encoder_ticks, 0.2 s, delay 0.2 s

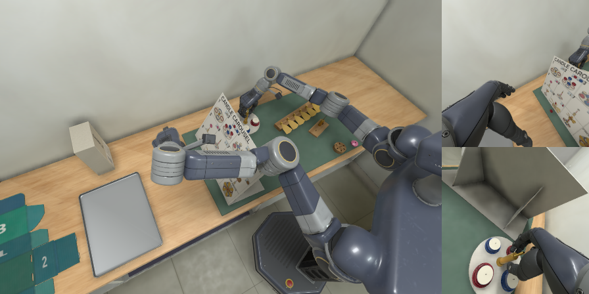R joints 23 78 -67 31 99 -77 -70, 664 -187 93, 0 0 -100, 32 95 0, 21, tips 15 29 124, 23 63 125, 6 65 125, -10 40 66, -22 40 59. L joints -9 111 75 60 -55 -107 -57, 602 290 388, 2 -23 -97, -93 35 -10, 96, tips 15 12 123, 21 -106 124, 4 -106 125, -13 -107 122, -28 -104 102. Torso joints 536. Base. Camera 297 474 981, 32 -40 -86, -74 -67 4
2314,2937,1285,2400,3173,1175,1247,21,15,29,124,23,63,125,6,65,125,-10,40,66,-22,40,59,1951,3316,2899,2726,1423,832,1404,96,15,12,123,21,-106,124,4,-106,125,-13,-107,122,-28,-104,102,536,0,0,2048

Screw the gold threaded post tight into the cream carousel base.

2314,2938,1285,2401,3174,1173,1247,16,15,34,124,23,61,125,6,60,125,-10,40,66,-21,40,59,1951,3316,2899,2726,1423,832,1404,96,15,12,123,21,-106,124,4,-106,125,-13,-107,122,-28,-104,102,536,0,0,2048
